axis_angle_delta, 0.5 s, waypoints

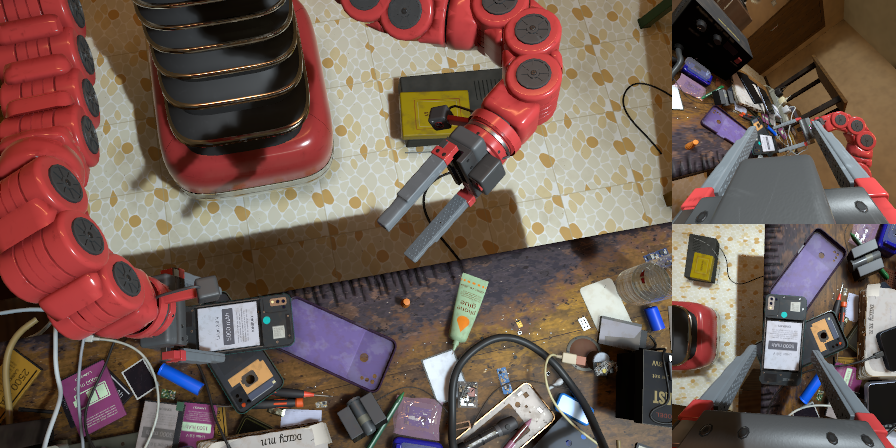R 686 -29 62, 10 31 -95, 99 -7 8, 80. L 640 228 196, 60 -79 -13, -31 -38 87, 80. Camera 782 123 888, -24 4 -97, 18 98 0

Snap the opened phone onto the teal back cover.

right position: 0.1 0.9 -2.4; rotation: -0.97 -0.21 0.13 3.9
left position: -1.5 -2.7 1.3; rotation: -0.50 -0.86 -0.15 9.8
